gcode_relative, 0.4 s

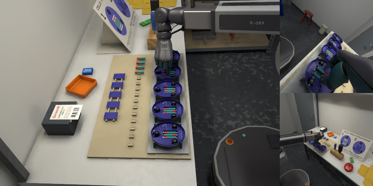R 563 -96 65, 0 -6 -100, -1 100 -6, 5, tips 15 30 122, 16 65 123, 7 33 80, -8 29 72, -17 30 63. Base. Camera 546 790 778, 13 -71 -69, -99 -8 -10

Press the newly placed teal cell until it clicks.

G91 G1 X-1.6 Y-10.9 Z-0.7 A-3.2 B0.2 C5.2 S9.7
M100 (middle) 0.0 0.8 2.5
M100 (ring) -0.7 1.7 4.1
M100 (little) -1.1 1.9 2.8
